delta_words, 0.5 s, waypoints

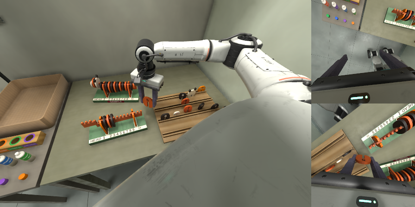R -35 440 388, 0 100 0, -90 0 43, 54. L -399 244 -21, 0 100 0, 79 0 61, 128. Base. Head -38 49. Camera 588, 0 76 65, 100 0 0

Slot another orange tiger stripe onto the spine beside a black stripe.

R left 89 up 24 near 37 cw 33 close 10 L right 0 B500500500
